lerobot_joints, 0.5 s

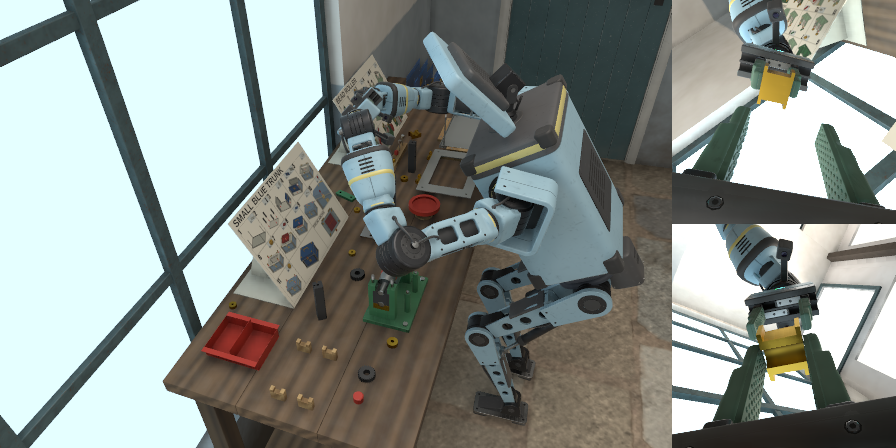R joints 119 22 -73 79 5 53 139, 523 67 374, -33 89 31, -59 -46 66, 32. L joints 131 58 -57 106 124 -59 31, 502 160 407, 33 -88 -36, 57 48 -66, 53. Torso joints 316. Base. Camera 21 1373 1083, 34 -71 -62, -92 -38 -7
{"right_j1.pos": 118.8, "right_j2.pos": 21.5, "right_j3.pos": -72.5, "right_j4.pos": 78.7, "right_j5.pos": 4.8, "right_j6.pos": 52.5, "right_j7.pos": 139.1, "right_grip.pos": 29, "left_j1.pos": 131.1, "left_j2.pos": 58.3, "left_j3.pos": -57.2, "left_j4.pos": 105.9, "left_j5.pos": 124.0, "left_j6.pos": -59.0, "left_j7.pos": 31.3, "left_grip.pos": 48, "t1.pos": 315.5, "forward.pos": 0.0, "left.pos": 0.0, "turn_left.pos": 0.0}

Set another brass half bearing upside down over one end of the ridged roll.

{"right_j1.pos": 118.6, "right_j2.pos": 18.0, "right_j3.pos": -71.8, "right_j4.pos": 76.2, "right_j5.pos": 5.6, "right_j6.pos": 51.4, "right_j7.pos": 138.5, "right_grip.pos": 18, "left_j1.pos": 130.1, "left_j2.pos": 57.5, "left_j3.pos": -57.7, "left_j4.pos": 106.8, "left_j5.pos": 122.4, "left_j6.pos": -57.1, "left_j7.pos": 32.1, "left_grip.pos": 48, "t1.pos": 315.4, "forward.pos": -0.2, "left.pos": 0.2, "turn_left.pos": 0.0}
